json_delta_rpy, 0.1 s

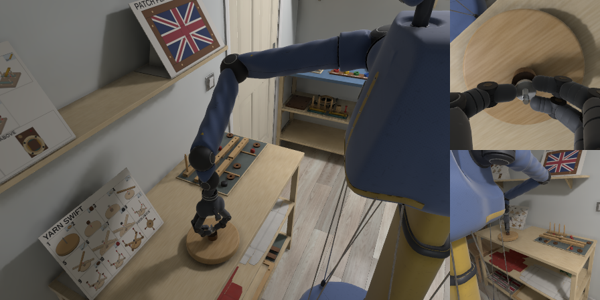R 631 148 76, 2 1 -100, 80 60 3, 18, tips 0 -22 158, 15 18 160, -15 18 160. Base. Camera 282 994 1112, 25 -78 -58, -96 -28 -4

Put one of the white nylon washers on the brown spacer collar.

{"arm": {"position": {"x": 0.0, "y": 0.0, "z": -3.4}, "grip": 0.02}}
